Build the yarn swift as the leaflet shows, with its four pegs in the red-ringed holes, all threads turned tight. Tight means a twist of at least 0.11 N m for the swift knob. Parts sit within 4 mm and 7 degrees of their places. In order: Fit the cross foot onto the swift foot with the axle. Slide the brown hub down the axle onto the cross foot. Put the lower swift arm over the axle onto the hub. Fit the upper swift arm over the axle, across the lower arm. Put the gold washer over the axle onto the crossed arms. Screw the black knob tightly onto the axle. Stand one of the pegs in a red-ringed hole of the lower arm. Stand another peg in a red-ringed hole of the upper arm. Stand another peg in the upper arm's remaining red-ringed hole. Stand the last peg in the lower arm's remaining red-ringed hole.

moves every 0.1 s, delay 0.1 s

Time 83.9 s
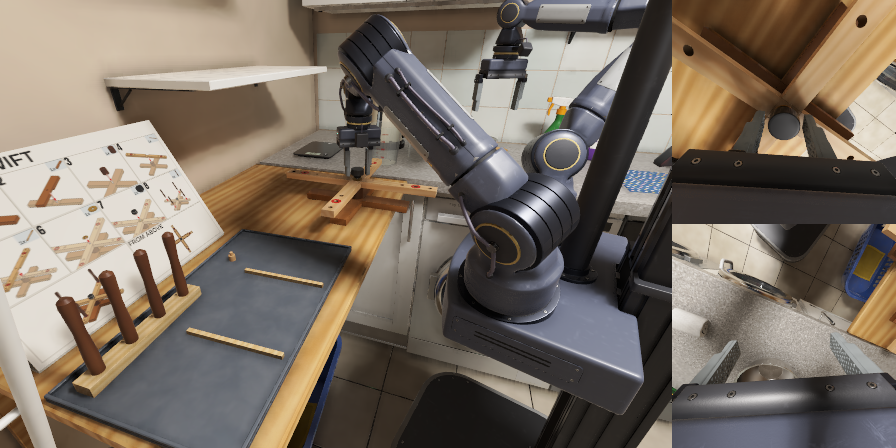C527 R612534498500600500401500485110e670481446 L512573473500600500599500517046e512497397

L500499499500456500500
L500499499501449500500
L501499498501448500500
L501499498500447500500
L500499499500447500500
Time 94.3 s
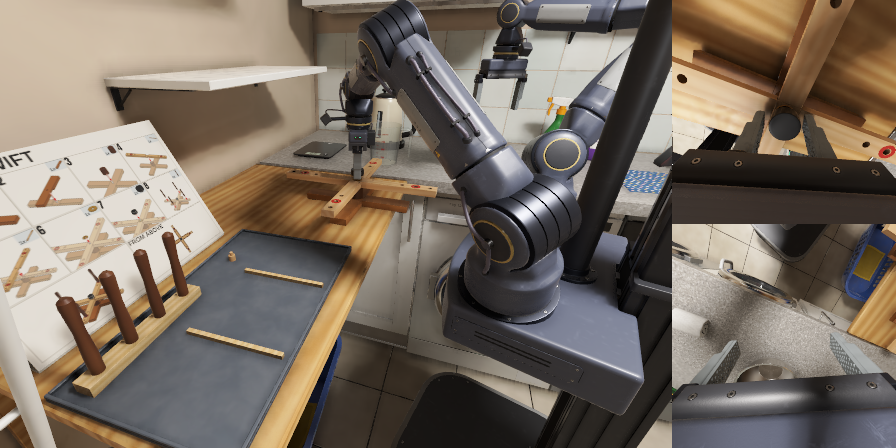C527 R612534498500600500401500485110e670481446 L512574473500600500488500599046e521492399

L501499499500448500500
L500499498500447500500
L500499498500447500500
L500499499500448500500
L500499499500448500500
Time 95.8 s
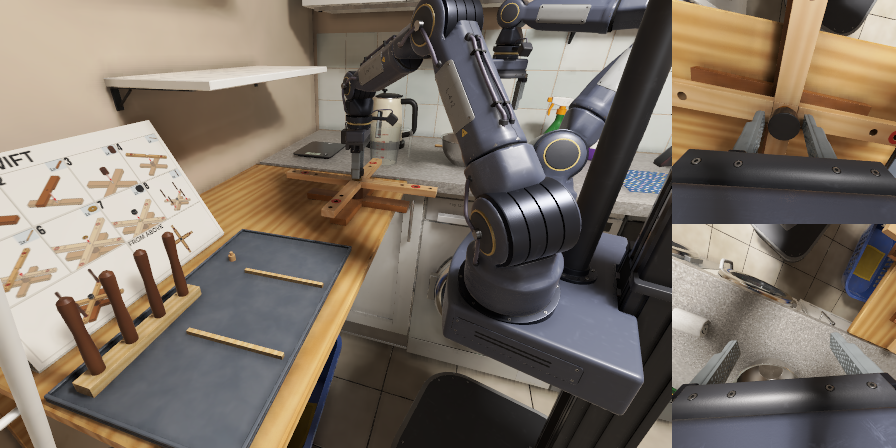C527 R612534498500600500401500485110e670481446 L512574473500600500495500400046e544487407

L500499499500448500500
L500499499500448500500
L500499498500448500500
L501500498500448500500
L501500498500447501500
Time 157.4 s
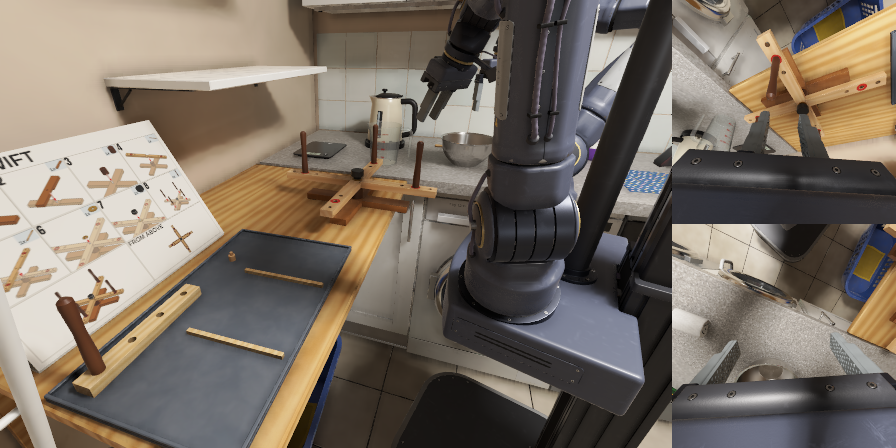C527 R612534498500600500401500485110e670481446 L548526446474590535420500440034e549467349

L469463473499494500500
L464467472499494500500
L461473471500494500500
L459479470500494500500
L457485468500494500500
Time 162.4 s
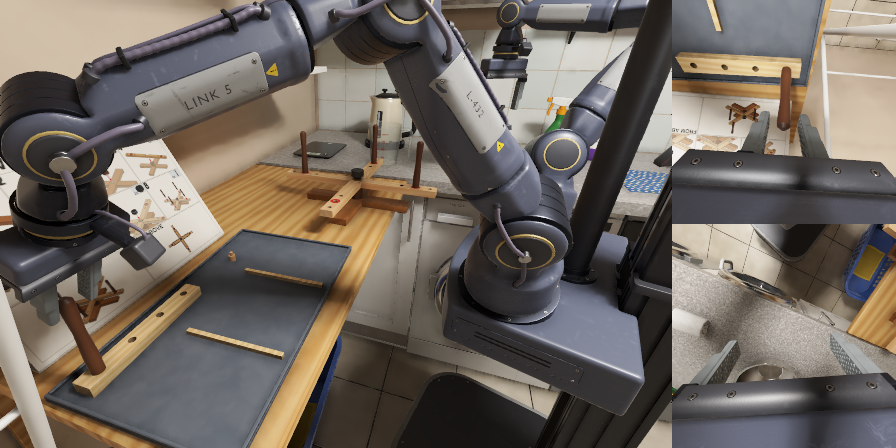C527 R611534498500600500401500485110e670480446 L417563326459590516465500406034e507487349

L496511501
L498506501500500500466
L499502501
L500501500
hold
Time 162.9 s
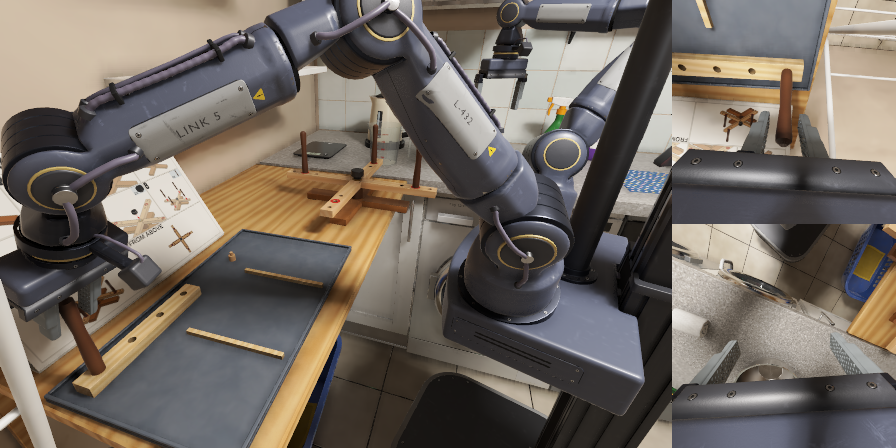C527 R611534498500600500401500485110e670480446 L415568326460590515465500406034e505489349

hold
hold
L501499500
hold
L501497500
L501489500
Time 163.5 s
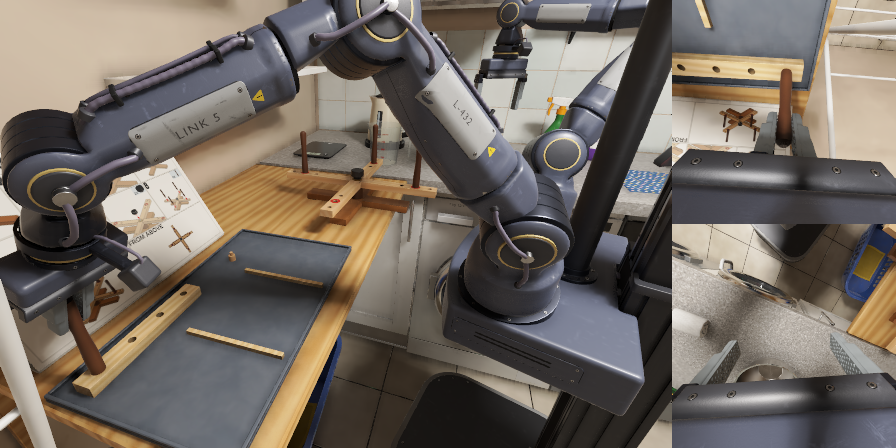C527 R611534498500600500401500485110e670480446 L415568326459590515465500406016e505489349

L502480501
L507477510
L513480521
L519482533
L524484542500501500500
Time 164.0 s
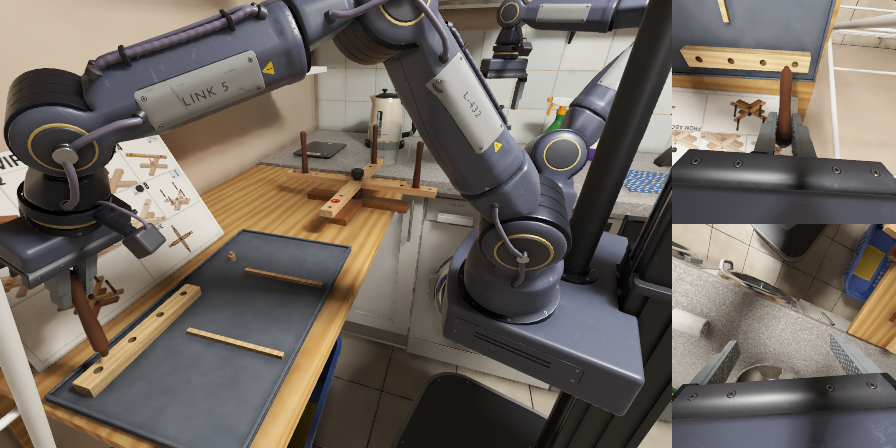C527 R611534498500600500401500485110e670480446 L419558335459590516465500406016e513482352

L527487546500502500500e532480512
L527489546500503500500
L527491545500503500500
L528491546500503500500
L527492545500504500500
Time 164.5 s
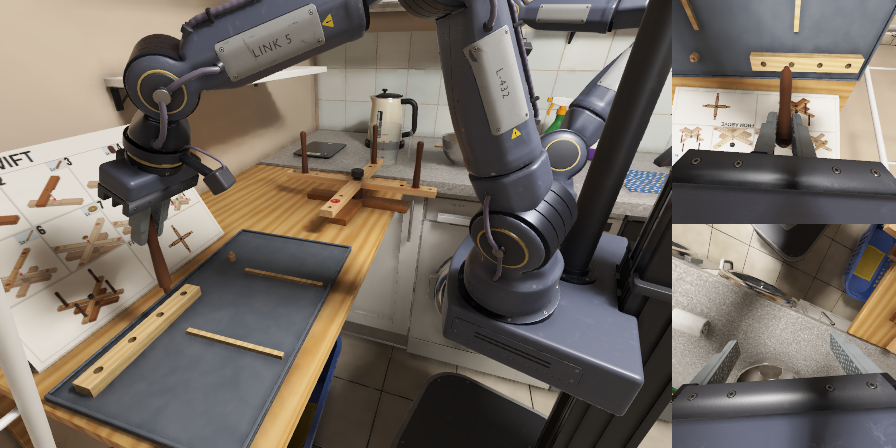C527 R611534498500600500401500485110e670481446 L432553358459590517461500408016e530472356

L528493546500504499500
L529494545500503499500e522492505
L529494545500503500500e522493506
L530494545500504500500e521494505
L531494543501504500500e520495505
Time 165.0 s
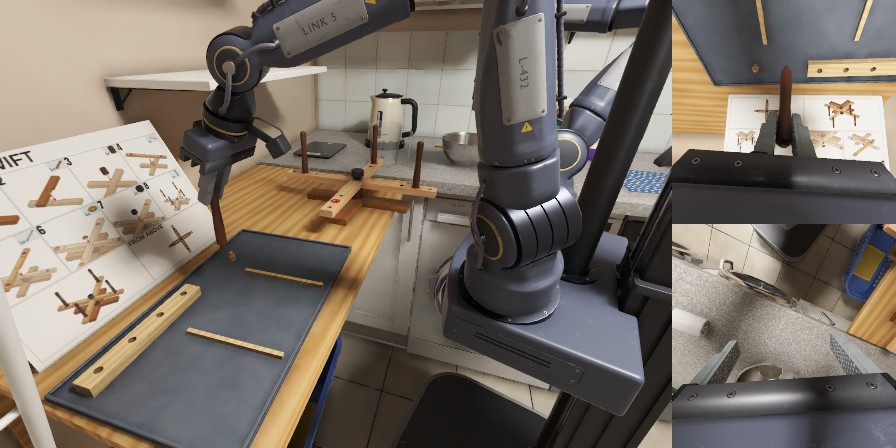C527 R611534498500600500401500485110e670481446 L447550383461590519455499410016e542468358

L532495542501503500500e519496506
L533496542500503500500e519497508
L534496542500504499500e519498511
L534496540500504499500e519498511
L537497540500503500500
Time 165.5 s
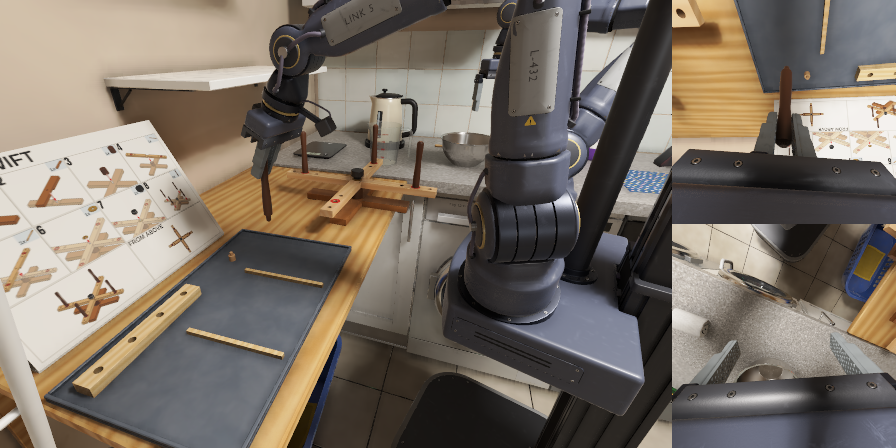C527 R611534498500600500401500485110e670481446 L464547407462590522450500414016e553466363

L537498538500503500500
L539499537501504500500
L539500535501504500500
L539502531500503500500
L538504528500502499500
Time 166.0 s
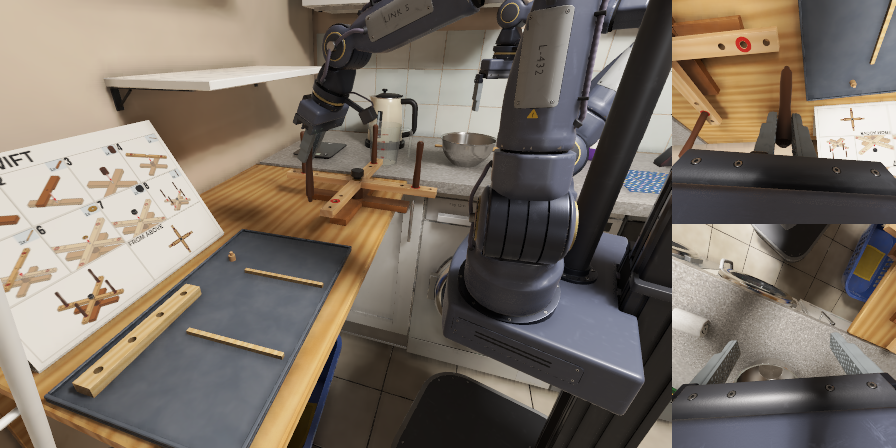C527 R611534498500600500401500485110e670481446 L485547428463590524444500417016e565466369

L529506519
L519507511e513503508
L509504505500501500500
L502501500
hold
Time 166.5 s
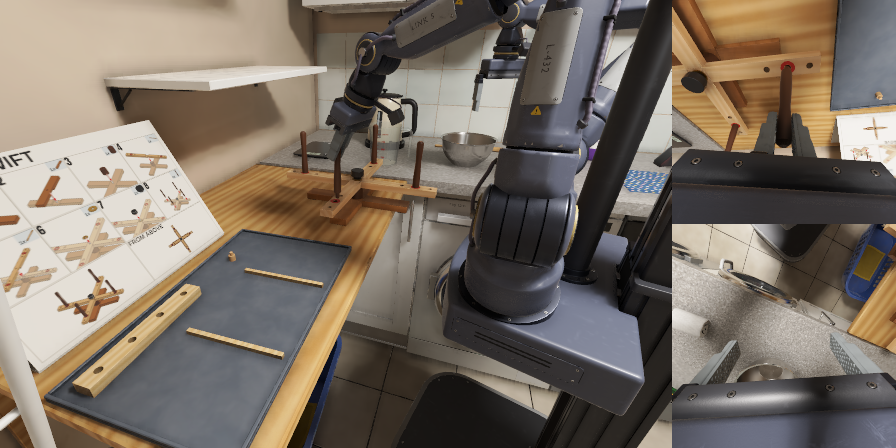C527 R612534498500600500401500485110e670481446 L496550437464590524443500418016e570468373

hold
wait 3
L499500498
hold
hold
hold
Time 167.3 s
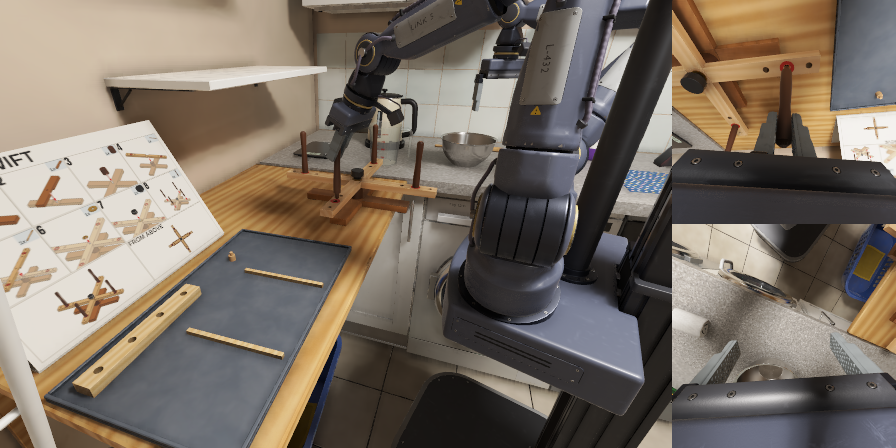C527 R612534498500600500401500485110e670481446 L496550436464590525443500418016e570468372

L499500499
L497500500501500500500
L496500500
hold
L499502499
L500504499
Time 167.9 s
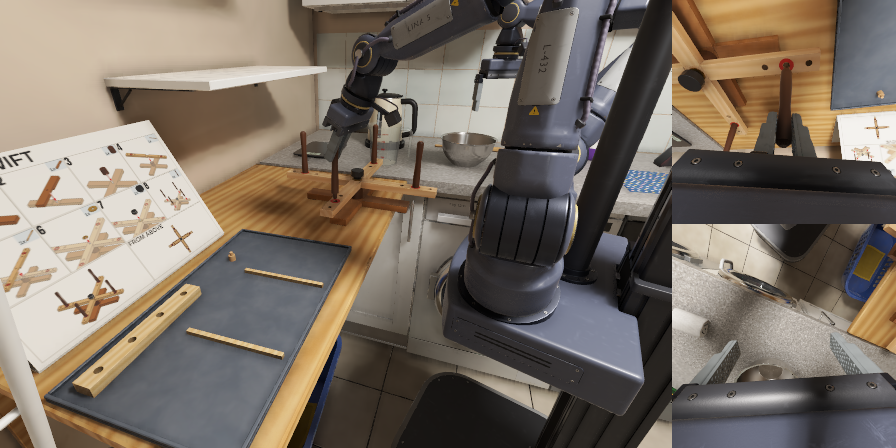C527 R612534498500600500401500485110e670481446 L494550437464590525443500418016e569468373

L500505499
L500504499
L500504498
L500505498
L500505498
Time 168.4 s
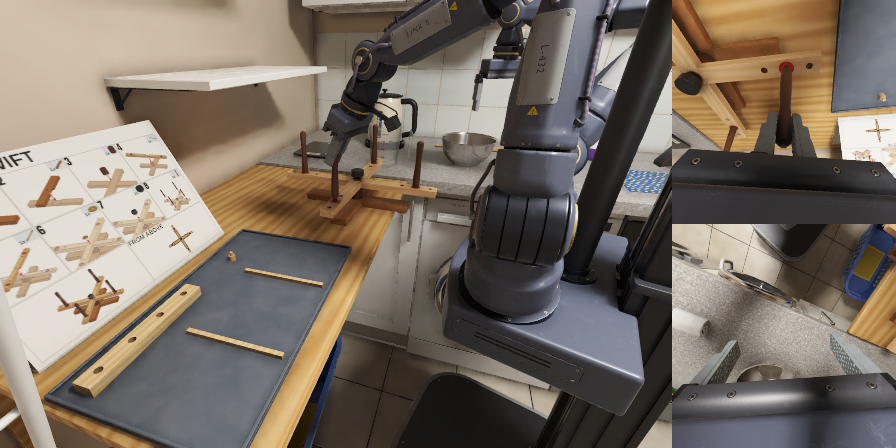C527 R612534498500600500401500485110e670481446 L494553436464590525443500418016e568468374

L500505498501500500500
L500505497502500499500
L499504496502500499500
L499504496503500499500
L499505497
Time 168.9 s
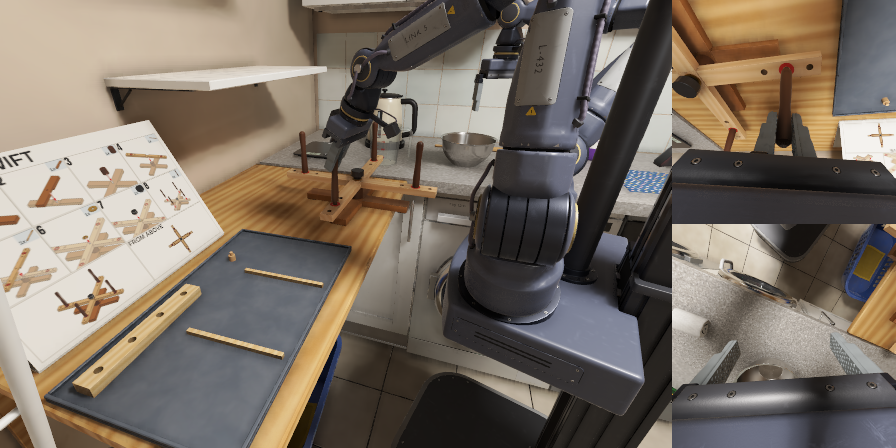C527 R612534498500600500401500485110e670481446 L494556435465589529443505418016e566467372

L499505497501500499500
L499506498
L499506498
L500506498
L500506498
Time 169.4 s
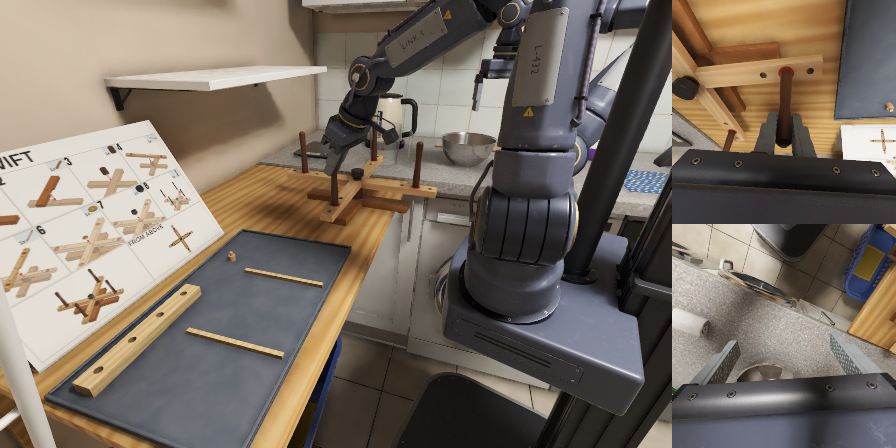C527 R612534498500600500401500485110e670481446 L494558435466589530443506418016e565467372

hold
L500499499
hold
L500500499500500500500
hold
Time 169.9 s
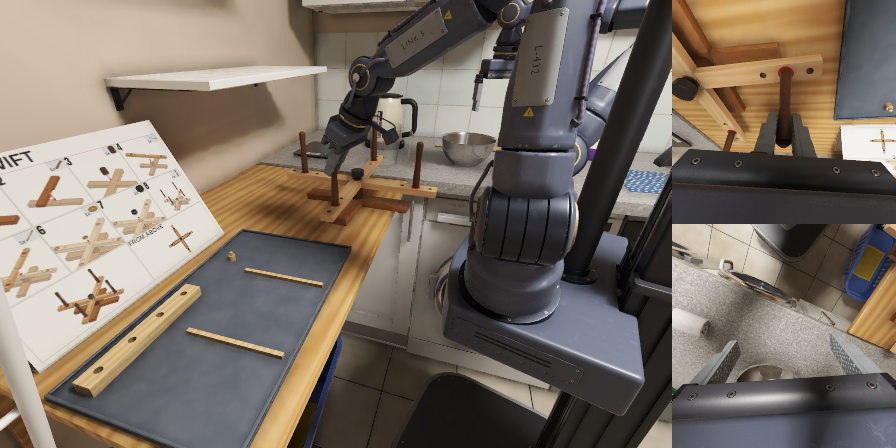C527 R612534498500600500401500485110e670481446 L494558435466589530443506418016e565467372

hold
hold
L499498498498500501500
L499495498496500501500
L500495501496500502500
L501496504497500502515
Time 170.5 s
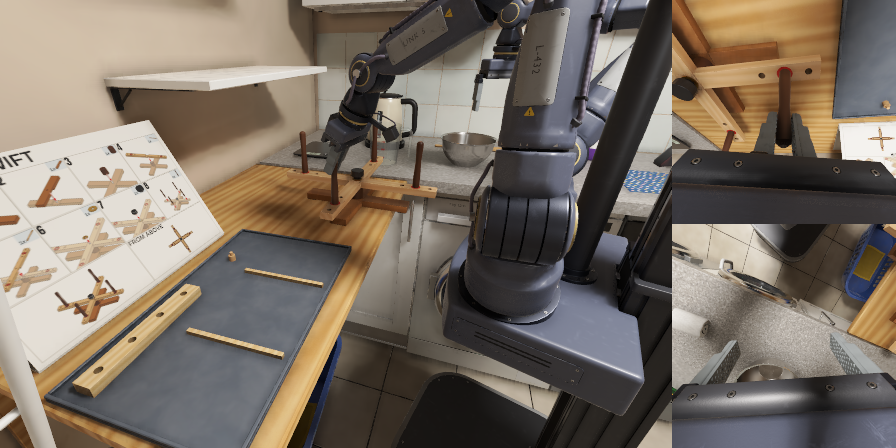C527 R612534498500600500401500485110e670481446 L494557436465590527443502418016e567468374

L501498503
L500498501
hold
hold
hold
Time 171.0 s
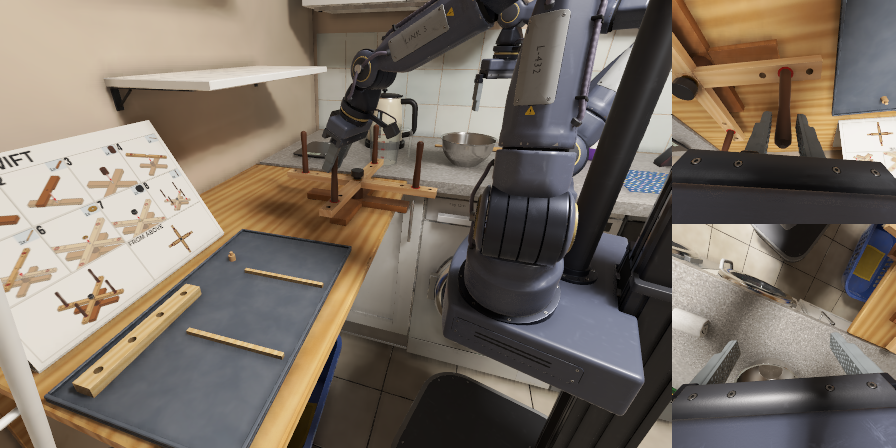C527 R612534498500600500401500485110e670481446 L494556437464590525443500418031e567468375

hold
hold
L501498499500500500529
L504491497
L507481494
L512469490
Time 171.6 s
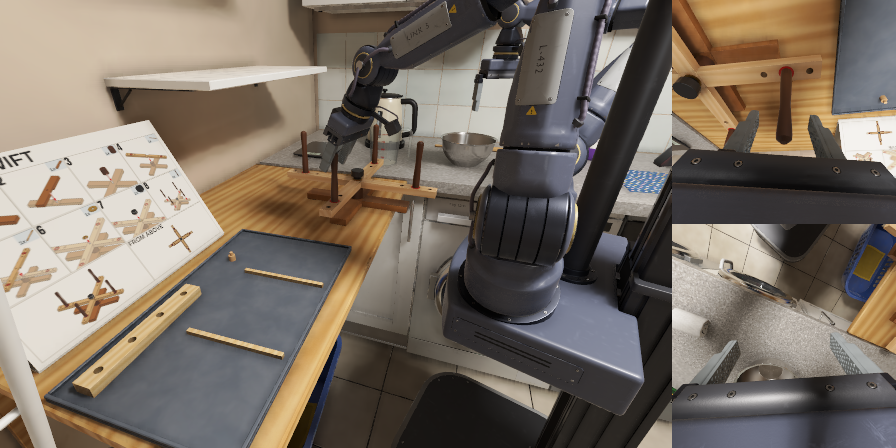C527 R612534498500600500401500485110e670481446 L496552436464590525443500418060e569467372

L517461487
L521460487
L522462489
L517471491e513501481
L511481494
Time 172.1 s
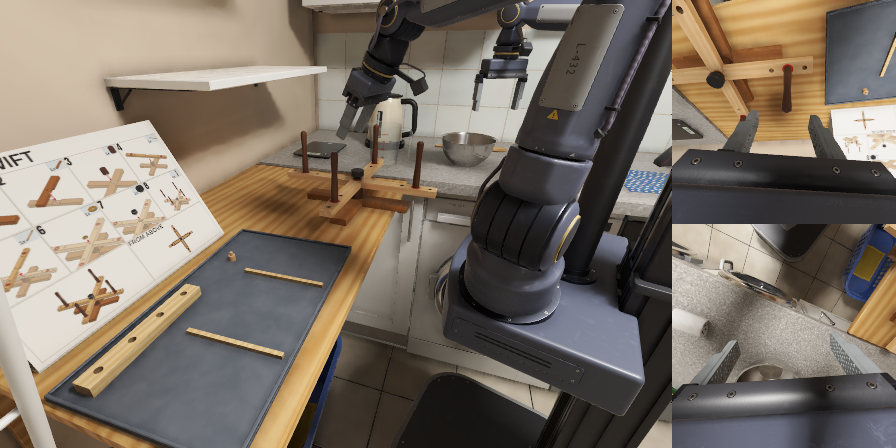C527 R612534498500600500401500485110e670481446 L506532430464590526443501418060e577466356

L506491497
hold
hold
hold
hold
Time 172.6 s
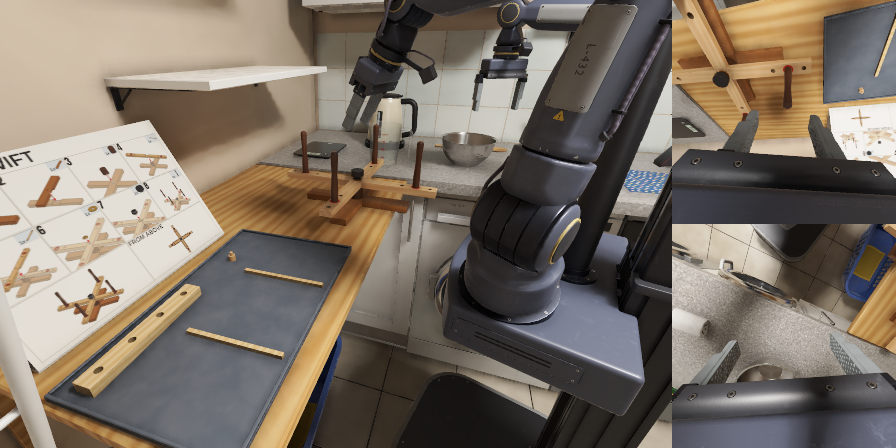C527 R612534498500600500401500485110e670481446 L507530430464590525443500418060e578467355

hold
hold
hold
hold
hold
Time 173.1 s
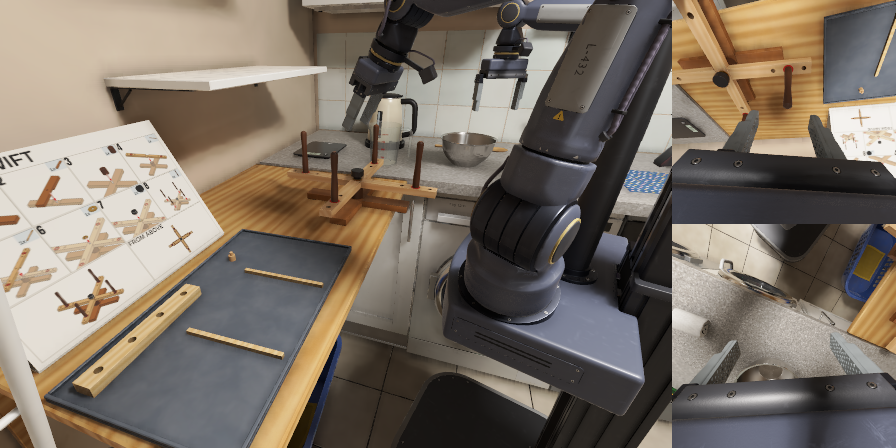C527 R612534498500600500401500485110e670481446 L508530430464590525443500418060e578467355

done
